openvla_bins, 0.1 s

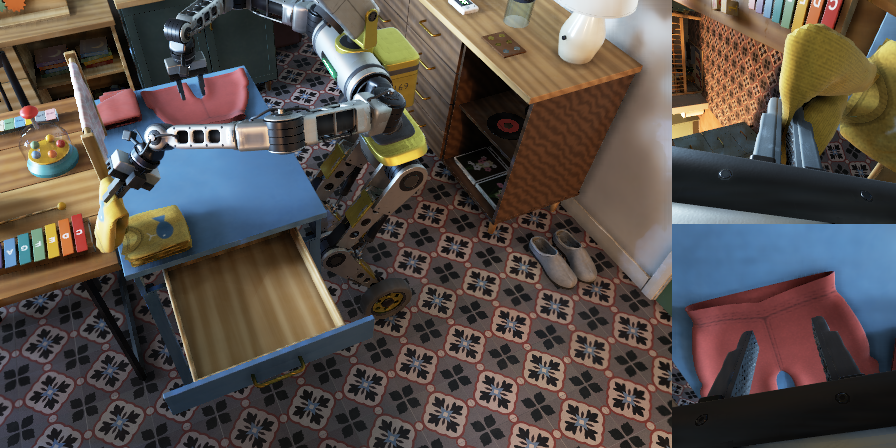R -437 -399 1708, 0 65 76, -92 30 -26, 50. L -542 -63 1346, -69 65 30, 60 29 74, 6. Base. Camera 1949, 0 -65 -76

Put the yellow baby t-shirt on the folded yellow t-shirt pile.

128 128 128 128 128 128 116 134 127 132 127 127 129 13 128 128 128
